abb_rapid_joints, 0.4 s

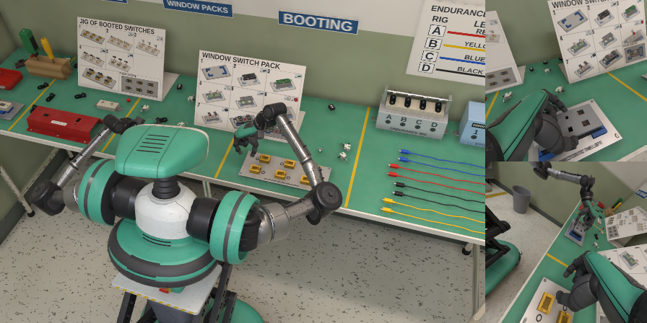R joints 79 40 -52 101 99 -88 -33, 483 -76 100, -10 -3 -99, -1 100 -3, 17, tips 15 24 125, 15 69 126, 7 44 74, -10 40 66, -21 39 60. L joints 4 59 15 125 73 -63 33, 487 269 48, 1 -48 -88, -100 -1 -1, 32, tips 14 -13 124, 15 -76 125, 6 -45 63, -10 -43 56, -22 -42 51. Torso joints 153. Base. Camera -560 -522 1338, 61 27 -75, 34 -94 -6
T_ROB_R: MoveAbsJ [78.8,40.2,-52.0,100.8,98.9,-87.7,-32.8], vmax, fine, tool0;
T_ROB_R: g_MoveTo 17.2;
T_ROB_R: Set_thumb [14.7,24.3,124.5];
T_ROB_R: Set_index [15.0,69.2,125.9];
T_ROB_R: Set_middle [6.6,43.6,74.4];
T_ROB_R: Set_ring [-9.9,40.1,66.4];
T_ROB_R: Set_little [-21.5,38.8,59.9];
T_ROB_L: MoveAbsJ [3.5,59.3,15.4,124.9,72.5,-63.4,33.5], vmax, fine, tool0;
T_ROB_L: g_MoveTo 32.3;
T_ROB_L: Set_thumb [14.2,-13.1,124.4];
T_ROB_L: Set_index [14.8,-76.3,125.2];
T_ROB_L: Set_middle [6.2,-44.6,63.0];
T_ROB_L: Set_ring [-9.9,-43.0,55.8];
T_ROB_L: Set_little [-21.8,-41.5,51.3];
Set_torso [153.4];
Set_base [0.0,0.0,0.0];

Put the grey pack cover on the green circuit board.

T_ROB_R: MoveAbsJ [78.8,40.2,-52.0,100.7,98.9,-87.7,-32.9], vmax, fine, tool0;
T_ROB_R: Set_thumb [14.6,24.3,124.8];
T_ROB_R: Set_index [14.9,69.6,125.9];
T_ROB_R: Set_middle [6.5,43.6,74.5];
T_ROB_R: Set_little [-21.3,38.8,60.0];
T_ROB_L: MoveAbsJ [3.1,58.9,15.0,124.6,72.0,-62.8,33.0], vmax, fine, tool0;
T_ROB_L: g_MoveTo 17.4;
T_ROB_L: Set_thumb [15.6,-33.0,121.4];
T_ROB_L: Set_index [16.6,-57.3,121.3];
T_ROB_L: Set_middle [6.3,-44.7,63.0];
T_ROB_L: Set_ring [-10.0,-43.3,55.6];
T_ROB_L: Set_little [-21.1,-40.7,51.9];
